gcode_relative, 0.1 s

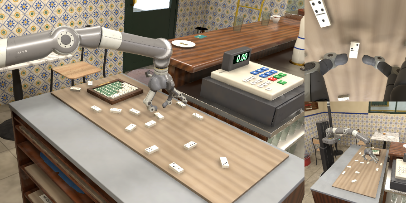R 843 -109 59, 6 1 -100, 99 8 6, 32, tips 0 -29 158, 30 124 157, 0 26 160, -30 124 157. Base. Camera 80 -1200 738, 49 75 -44, 85 -52 7

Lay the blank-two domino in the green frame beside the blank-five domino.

G4 P0
